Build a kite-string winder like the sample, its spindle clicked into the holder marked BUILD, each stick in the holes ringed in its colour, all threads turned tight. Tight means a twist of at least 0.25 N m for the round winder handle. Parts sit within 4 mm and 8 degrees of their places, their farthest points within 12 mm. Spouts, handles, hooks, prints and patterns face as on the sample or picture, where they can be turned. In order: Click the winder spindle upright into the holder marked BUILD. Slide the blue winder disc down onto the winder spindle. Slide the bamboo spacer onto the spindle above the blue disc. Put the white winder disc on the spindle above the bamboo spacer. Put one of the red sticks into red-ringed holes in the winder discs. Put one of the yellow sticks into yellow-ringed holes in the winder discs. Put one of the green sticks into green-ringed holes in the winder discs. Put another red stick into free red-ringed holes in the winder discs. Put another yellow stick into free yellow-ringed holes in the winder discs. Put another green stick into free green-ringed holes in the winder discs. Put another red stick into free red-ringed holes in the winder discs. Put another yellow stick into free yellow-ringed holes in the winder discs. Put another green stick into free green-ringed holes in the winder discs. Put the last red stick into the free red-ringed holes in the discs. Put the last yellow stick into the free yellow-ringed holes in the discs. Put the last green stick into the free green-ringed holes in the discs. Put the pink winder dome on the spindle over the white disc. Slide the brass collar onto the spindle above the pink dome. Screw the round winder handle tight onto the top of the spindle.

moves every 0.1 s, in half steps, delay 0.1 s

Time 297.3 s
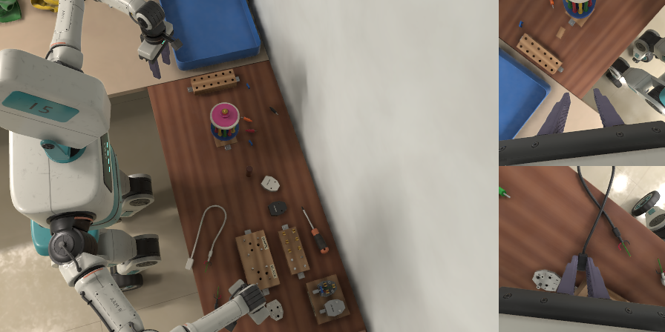C569 R519874275500600500430500572018e458777242 L447822457500600500457500410051e386772497

R484500527500466500500
R483500525500466500500
R481500523500466500500
R481500523502468500500
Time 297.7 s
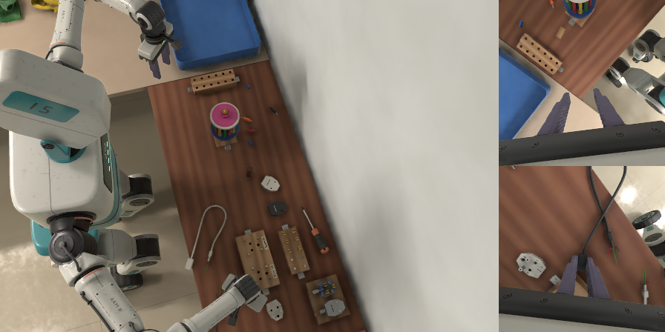C569 R515874282500600500413500549018e458777242 L447822457500600500457500410051e386772497

R481500523502468500500
R485506517500474500500
R489512513500482500511
hold
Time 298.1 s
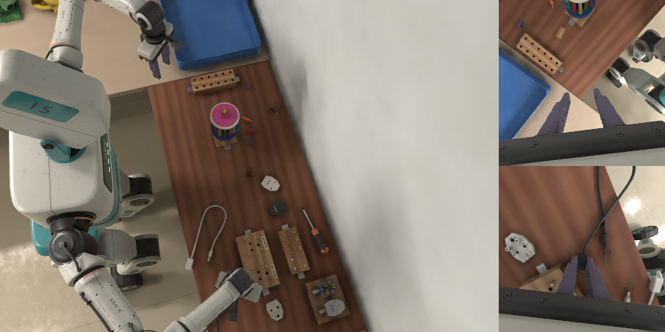C569 R512875286500600500405500531018e458777242 L447822457500600500457500410051e386772497

hold
R500500500
hold
hold
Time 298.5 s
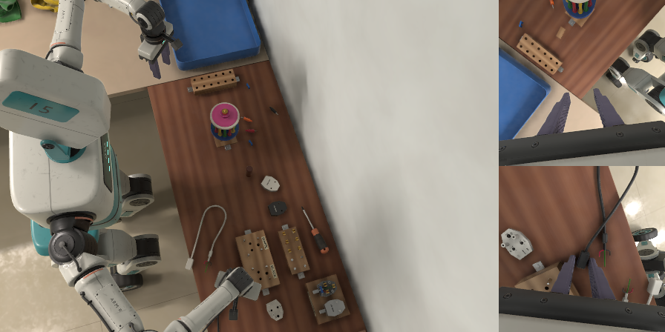C569 R511875286500600500405500530029e458777242 L447822457500600500457500410051e386771497

hold
hold
R500480500 L507500480500494500497
R500454500 L516500459500486500500
R500424498 L528500433500476500500e559452487
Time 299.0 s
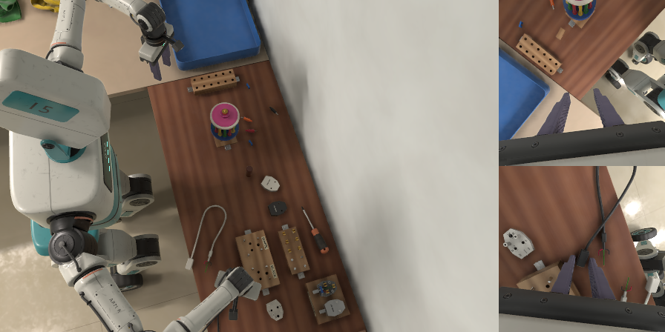C569 R512870286501600501405500530029e457776241 L448822453500600500461500408050e389769497

R498404498 L537500414500470500500e579440478
R498392498 L541498404500466498500e590440469
R498390498 L542500398498466498500e592442459
R496388496 L544500398498464500500
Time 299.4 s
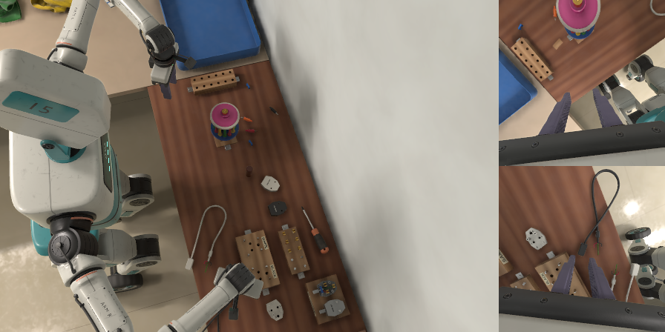C569 R511848285501600501405501530029e452770238 L457822433500600501485501401048e409756490

R494390492 L544502398498464500500
R487398483e484474495 L550506401498464498500
R479410473 L557510407498462498500
R474442466 L569518420498462498500
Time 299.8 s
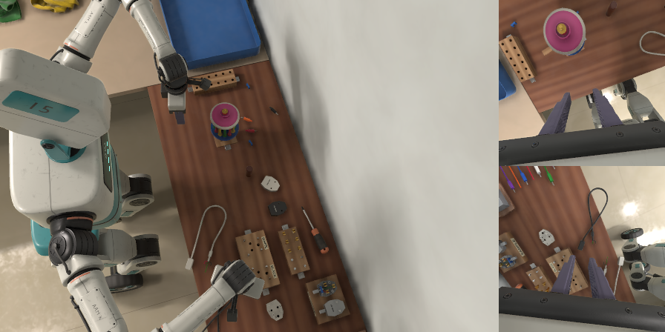C569 R508825282501600501405501530029e448766237 L468823412500600501512501401048e429747475

R476474467 L578526432498462498500e570492428
R485492479 L587534445498462500500e564504431
L593540457498464498500e560516435
L596546465498464498500
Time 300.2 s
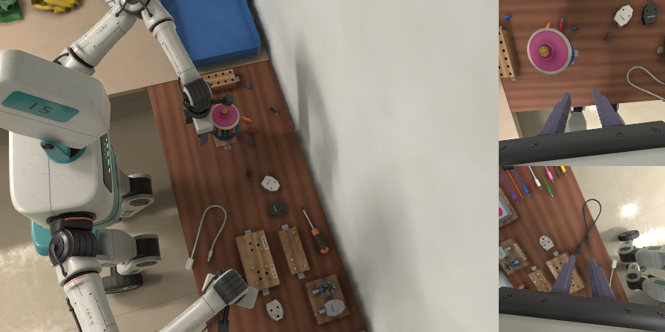C569 R505822277501600501405500530029e444767234 L485830399499600500539501408048e444748460

L598546467500464498500
L598546467500464498500
L598546467500466498500
L596548469500466498500
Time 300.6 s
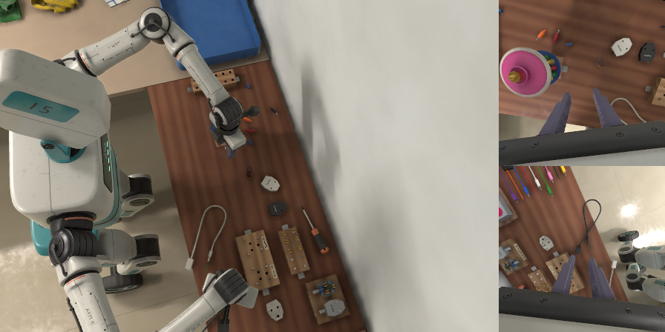C569 R505822277500600500405500530029e444767234 L503839393499600500560501420048e453754448

L590552471500468496500
L565560480500476496500
L539568490500486498500
L520562499500494498500
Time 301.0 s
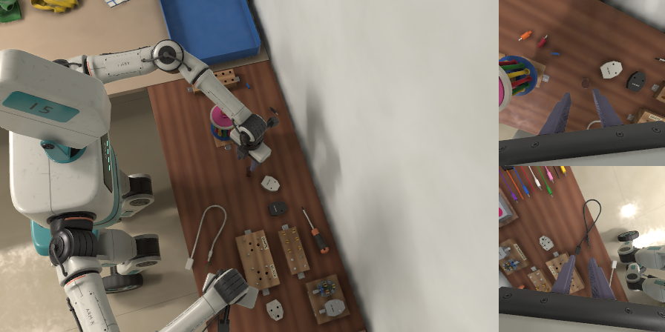C569 R505822277500600500405500530029e444767234 L520853387499600500575501434048e462768430

L508548500
L502526500
hold
L500500502
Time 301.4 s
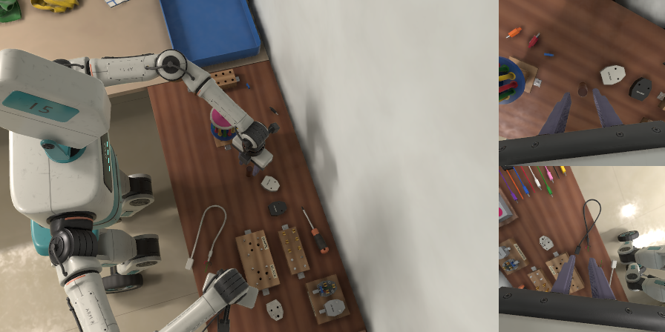C569 R505822277500600500405500530029e444767234 L521859387500600500576501435048e462772429

hold
hold
hold
L502514500
L504528500
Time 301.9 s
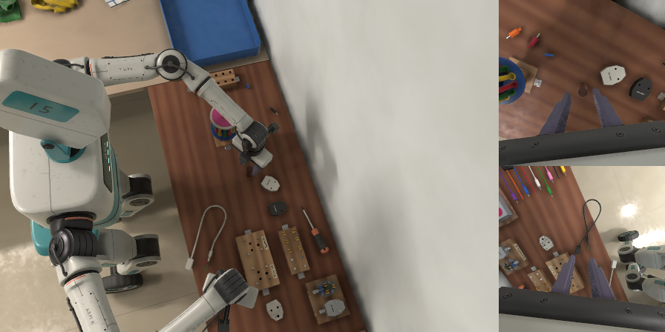C569 R505822277500600500405500530029e444767234 L521859387500600500576500435048e462772429

L504536500
L504536500
L500532498
L500522498
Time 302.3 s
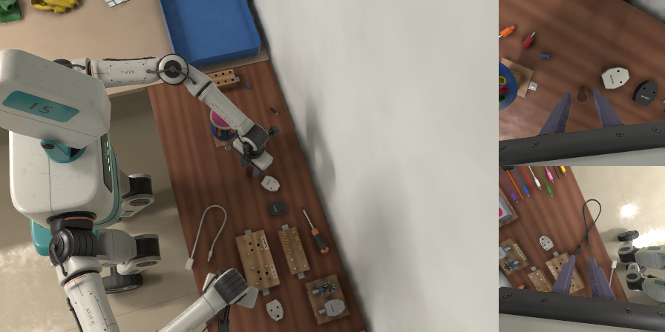C569 R505822277500600500405500530029e444767234 L522867387499600500576501435048e463778427

L500512500
hold
hold
L502498500500500500460
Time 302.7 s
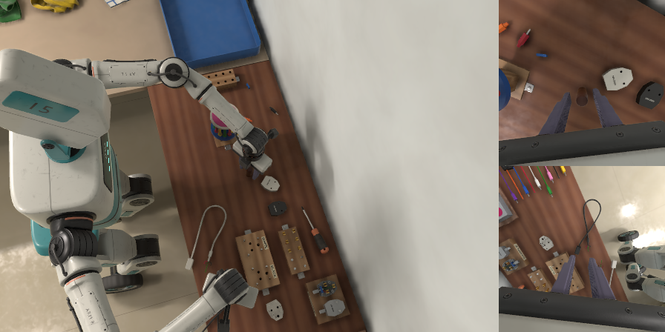C569 R505822277500600500405500530029e444767234 L521869387500600500576501435048e463779427

L502498500500500500460
L500500500498500500460
L498500500498500500467
hold
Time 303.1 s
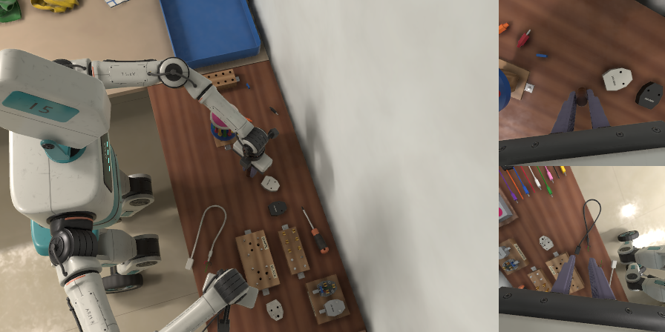C569 R505822277500600500405500530029e444767234 L522869387500600500576500435022e463778428

hold
hold
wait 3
L500480500
L500458500
